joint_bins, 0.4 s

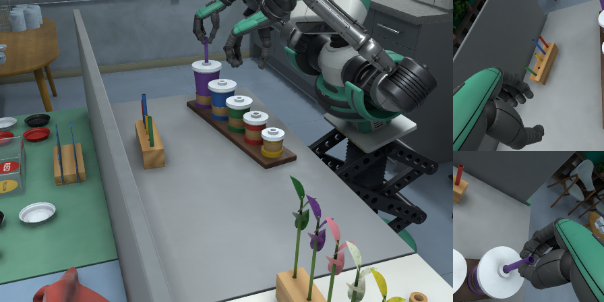R joints 140 74 -78 124 -95 104 -120, 465 -282 1033, 2 -2 -100, 96 -27 2, 5, tips 15 38 124, 21 58 125, 3 56 125, -12 52 121, -28 54 109. L joints 150 60 -86 97 117 -87 1, 499 204 1112, 1 0 -100, -71 70 0, 44, tips 15 -17 124, 21 -76 126, 4 -76 125, -12 -77 122, -28 -79 110. Torso joints 102. Base. Camera 922 1284 1495, -28 -83 -48, -95 32 0

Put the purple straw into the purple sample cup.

117 139 124 143 120 117 133 0 128 128 128 128 128 128 128 128 128 128 128 128 128 128 128 128 128 128 128 128 128 128 116 128 128 128 128 128 128 128 128 128 128 128 128 128 128 128 128 128 128 128
